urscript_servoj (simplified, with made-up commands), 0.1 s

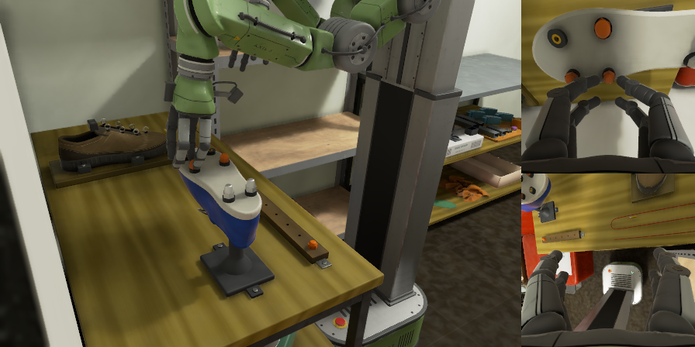R joints 15 -31 27 140 141 155 -151, 344 -163 268, 37 32 -87, 0 -94 -34, 126, tips 18 -74 147, 18 74 147, -18 74 147, -18 -74 147. L joints 1 30 18 63 138 124 40, 658 203 201, 18 -2 -98, 10 99 0, 22, tips 19 19 147, 18 -19 147, -18 -19 147, -18 19 147. Torso joints 823. Base. Camera 872 878 538, -43 -77 -47, -88 47 2
right: servoj([0.2629, -0.5472, 0.4683, 2.4431, 2.4536, 2.7005, -2.6394])
right: rq_move(0)
right: set_thumb([0.018, -0.074, 0.147])
right: set_index([0.018, 0.074, 0.147])
right: set_middle([-0.018, 0.074, 0.147])
right: set_ring([-0.018, -0.074, 0.147])
left: servoj([0.0168, 0.5184, 0.3130, 1.0969, 2.4016, 2.1706, 0.6956])
left: rq_move(210)
left: set_thumb([0.019, 0.019, 0.147])
left: set_index([0.018, -0.019, 0.147])
left: set_middle([-0.018, -0.019, 0.147])
left: set_ring([-0.018, 0.019, 0.147])
set_torso([0.823])
set_base([0.000, 0.000, 0.0000])

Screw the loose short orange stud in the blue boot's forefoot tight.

left: servoj([-0.0041, 0.5417, 0.2753, 1.1106, 2.3070, 2.1886, 1.1888])
left: rq_move(209)
